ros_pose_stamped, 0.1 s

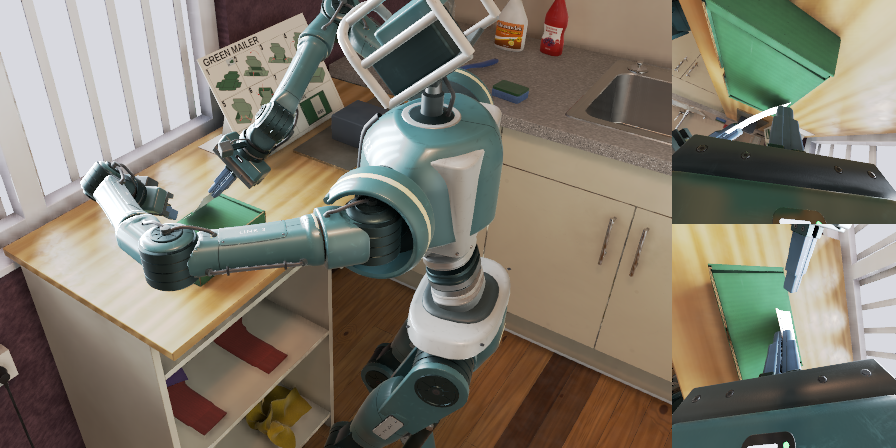R 469 38 1047, 59 24 -77, 81 -15 57, 0. L 539 110 1013, -12 -66 -74, 99 1 -16, 0. Base. Camera -248 1047 1832, 33 -74 -59, -92 -40 -1
right_pose: {position: {x: 0.4689, y: 0.0381, z: 1.0465}, orientation: {x: 0.687, y: 0.642, z: 0.318, w: 0.119}}
right_gripper: {position: 0.0002}
left_pose: {position: {x: 0.5392, y: 0.1097, z: 1.0135}, orientation: {x: 0.635, y: 0.683, z: -0.304, w: 0.197}}
left_gripper: {position: 0.0000}
base: {forward: 0.0000, left: 0.0000, turn_left: 0.000}

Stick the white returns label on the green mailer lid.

right_pose: {position: {x: 0.4553, y: 0.0407, z: 1.0295}, orientation: {x: 0.688, y: 0.642, z: 0.318, w: 0.119}}
right_gripper: {position: 0.0005}
left_pose: {position: {x: 0.5348, y: 0.0779, z: 1.0094}, orientation: {x: 0.635, y: 0.683, z: -0.304, w: 0.197}}
base: {forward: 0.0001, left: 0.0000, turn_left: 0.000}
